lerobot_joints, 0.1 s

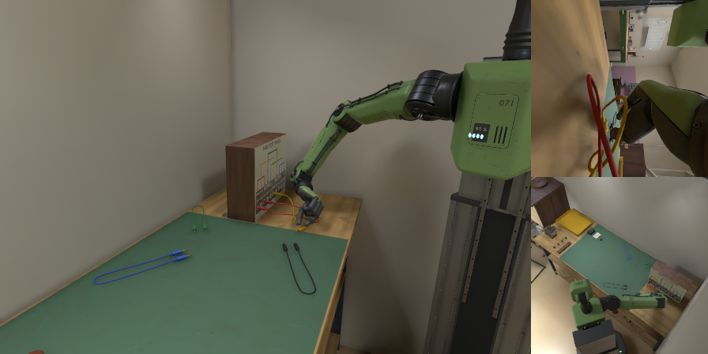R joints -56 71 71 76 -25, 234 -447 32, 79 28 -54, -19 96 23, 9, tips 15 30 125, 15 64 125, 6 43 74, -10 40 66. Torso joints 705. Base. Camera 918 271 478, -57 -77 -28, -81 59 1
{"j1.pos": -56.4, "j2.pos": 71.4, "j3.pos": 71.5, "j4.pos": 76.4, "j5.pos": -24.9, "grip.pos": 9, "thumb_x.pos": 14.9, "thumb_y.pos": 30.0, "thumb_z.pos": 124.8, "index_x.pos": 15.2, "index_y.pos": 64.0, "index_z.pos": 125.5, "middle_x.pos": 6.3, "middle_y.pos": 43.3, "middle_z.pos": 73.9, "ring_x.pos": -10.0, "ring_y.pos": 40.2, "ring_z.pos": 65.7, "t1.pos": 704.7, "forward.pos": 0.0, "left.pos": 0.0, "turn_left.pos": 0.0}

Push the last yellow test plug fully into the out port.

{"j1.pos": -56.5, "j2.pos": 69.4, "j3.pos": 72.2, "j4.pos": 71.6, "j5.pos": -26.3, "grip.pos": 9, "thumb_x.pos": 14.7, "thumb_y.pos": 30.0, "thumb_z.pos": 124.8, "index_x.pos": 15.2, "index_y.pos": 64.0, "index_z.pos": 125.2, "middle_x.pos": 6.2, "middle_y.pos": 43.5, "middle_z.pos": 73.6, "ring_x.pos": -10.0, "ring_y.pos": 40.0, "ring_z.pos": 65.6, "t1.pos": 704.7, "forward.pos": -0.1, "left.pos": 0.0, "turn_left.pos": 0.0}
